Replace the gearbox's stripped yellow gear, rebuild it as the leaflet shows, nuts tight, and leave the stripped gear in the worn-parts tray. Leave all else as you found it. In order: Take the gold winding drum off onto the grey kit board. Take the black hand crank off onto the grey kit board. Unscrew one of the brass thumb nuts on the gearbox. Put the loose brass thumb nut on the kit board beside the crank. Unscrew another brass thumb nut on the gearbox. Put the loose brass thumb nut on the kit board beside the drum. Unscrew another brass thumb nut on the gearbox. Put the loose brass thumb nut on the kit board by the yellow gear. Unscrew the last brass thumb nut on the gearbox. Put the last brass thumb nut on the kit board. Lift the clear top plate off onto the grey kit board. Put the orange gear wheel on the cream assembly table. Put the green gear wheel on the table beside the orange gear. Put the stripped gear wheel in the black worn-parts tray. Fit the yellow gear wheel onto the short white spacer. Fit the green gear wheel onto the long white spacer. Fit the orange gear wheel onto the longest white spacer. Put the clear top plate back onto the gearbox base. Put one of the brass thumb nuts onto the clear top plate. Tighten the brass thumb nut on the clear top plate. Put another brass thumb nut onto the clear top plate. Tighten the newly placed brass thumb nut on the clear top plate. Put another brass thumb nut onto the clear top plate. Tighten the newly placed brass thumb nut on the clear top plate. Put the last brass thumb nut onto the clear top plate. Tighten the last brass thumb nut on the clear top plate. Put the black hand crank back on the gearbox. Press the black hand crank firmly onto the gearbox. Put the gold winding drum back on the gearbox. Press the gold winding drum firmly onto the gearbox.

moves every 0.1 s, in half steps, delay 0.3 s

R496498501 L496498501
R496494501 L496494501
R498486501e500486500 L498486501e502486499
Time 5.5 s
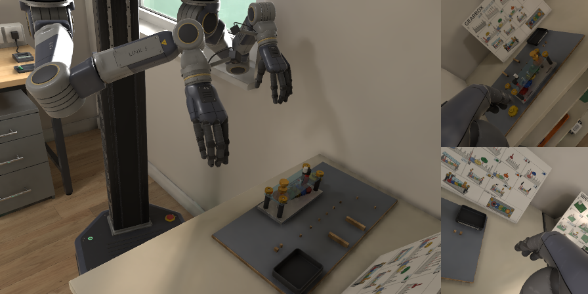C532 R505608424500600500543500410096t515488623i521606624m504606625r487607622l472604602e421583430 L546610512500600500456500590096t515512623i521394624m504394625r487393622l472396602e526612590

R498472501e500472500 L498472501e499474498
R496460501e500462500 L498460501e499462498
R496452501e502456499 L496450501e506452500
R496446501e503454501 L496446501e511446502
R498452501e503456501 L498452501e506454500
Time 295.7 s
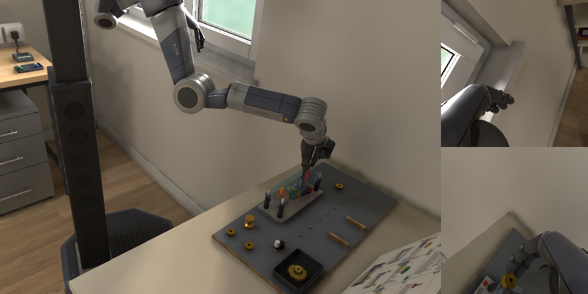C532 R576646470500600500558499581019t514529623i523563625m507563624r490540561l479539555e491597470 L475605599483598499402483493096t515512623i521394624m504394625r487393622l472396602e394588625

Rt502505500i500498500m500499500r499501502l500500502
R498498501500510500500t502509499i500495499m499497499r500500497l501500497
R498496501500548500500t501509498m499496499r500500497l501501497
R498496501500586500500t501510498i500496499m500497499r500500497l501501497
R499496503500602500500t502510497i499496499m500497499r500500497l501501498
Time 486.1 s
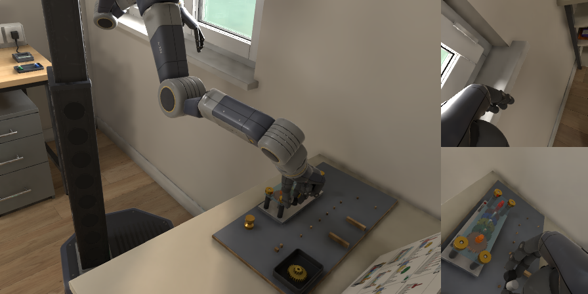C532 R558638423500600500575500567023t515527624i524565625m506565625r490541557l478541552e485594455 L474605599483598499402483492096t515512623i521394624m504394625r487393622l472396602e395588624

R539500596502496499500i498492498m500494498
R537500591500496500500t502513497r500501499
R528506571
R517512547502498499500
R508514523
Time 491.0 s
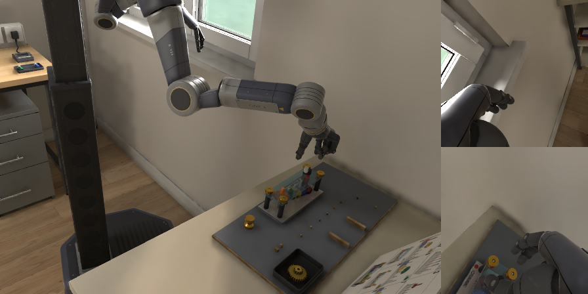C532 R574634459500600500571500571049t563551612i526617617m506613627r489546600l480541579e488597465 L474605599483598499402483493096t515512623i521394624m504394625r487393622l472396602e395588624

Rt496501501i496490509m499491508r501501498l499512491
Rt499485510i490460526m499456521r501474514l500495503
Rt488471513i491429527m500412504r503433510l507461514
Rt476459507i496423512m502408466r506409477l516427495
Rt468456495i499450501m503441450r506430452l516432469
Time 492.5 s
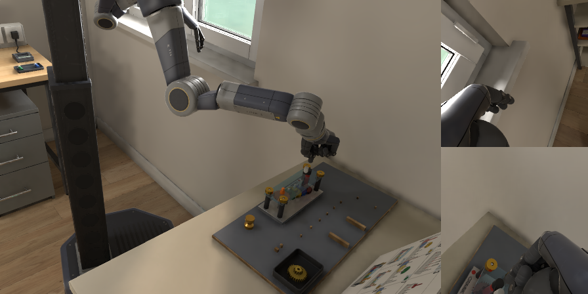C532 R575637459509598516570482570000t521545580i517548625m506543574r490540566l478539560e487598465 L474605599483598499402483493096t515512623i521394624m504394625r487393622l472396602e395588624

R498498501
hold
hold
hold
R497500499
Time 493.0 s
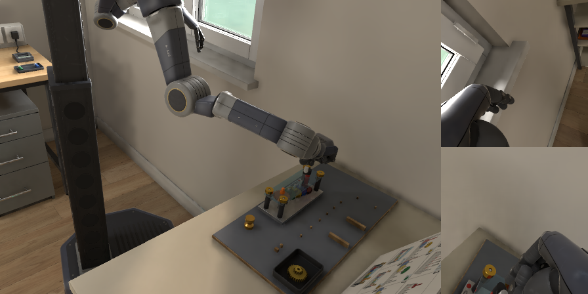C532 R576639460517594530568467566000t521545580i517548625m506543574r490540566l477539560e487597465 L474605599483598499402483493096t515512623i521394624m504394625r487393622l472396602e395588624

hold
R498500501
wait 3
R496504499
R496510499
R498512501502500499500
R498508501
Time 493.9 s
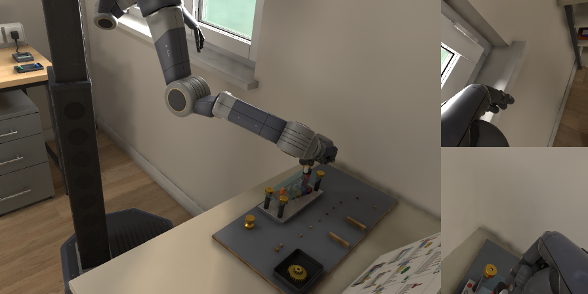C532 R576639460517594530568467566000t521545580i517548625m506543574r490540566l477539560e487597465 L474605599483598499402483493096t515512623i521394624m504394625r487393622l472396602e395588624

R498506501
R498506501
R498506501i500499500
R497510499
R497514499
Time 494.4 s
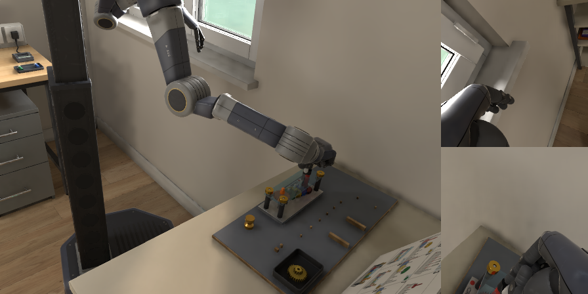C532 R575642460517594530568467566000t521545580i518548625m506543574r490540566l477539560e488597465 L474605599483598499402483493096t515512623i521394624m504394625r487393622l472396602e395588624

R497516499
R496520499
R496524499i499500500
R496526499
R495528498
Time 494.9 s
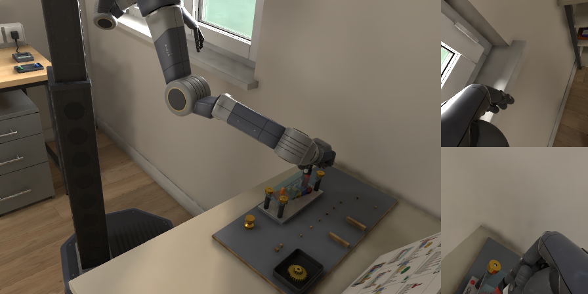C532 R575642460518594531567466566000t521545580i517548625m506543574r490540566l477539560e488597464 L474605599483599498402483493096t515512623i521394624m504394625r487393622l472396602e395588624

R497528499i500498499
hold
R500522500i500496499
R501516502i501494498
R501510502i501493498
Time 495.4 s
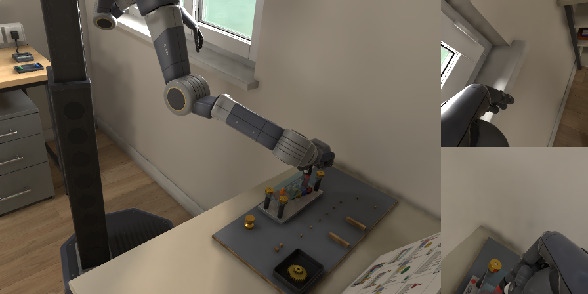C532 R575643460518593531567465565000t521545580i517550625m506543574r490540566l477539560e488597464 L474605600483599498402483493096t515512623i521394624m504394625r487393622l472396602e395588624

R499502503i500496499
R498496501i500497499
R497488499
R496480499
R496478499i500501500
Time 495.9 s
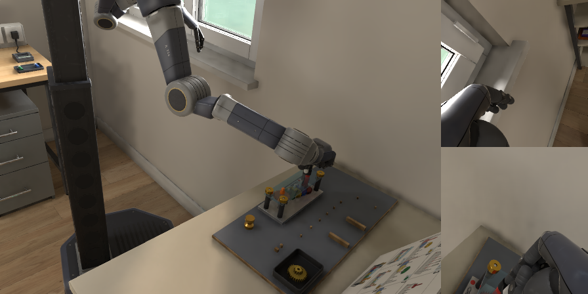C532 R576642460517594531567466566000t521545580i517547624m506543574r490540566l477539560e488597465 L474606599483598499402483493096t515512623i521394624m504394625r487393622l472396602e395589624

R498486501i500502501
R498494501
R498498501
hold
R498496501496500501500
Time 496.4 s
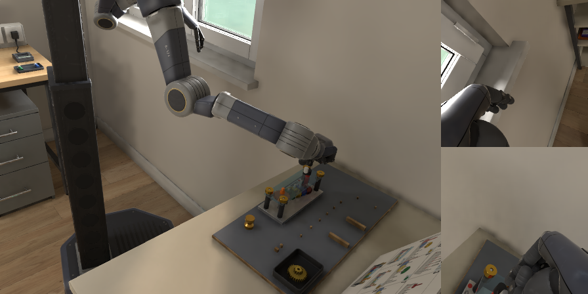C532 R575639460517594530568467566000t521544580i518546624m506543574r490540566l477539560e487597465 L474605599483598499402483493096t515512623i521394624m504394625r487393622l472396602e395588624

R499488503482500509500
R502478506468498516500e501498496
R503470508463498520500
R502468506463500520500
R499478503477500513500
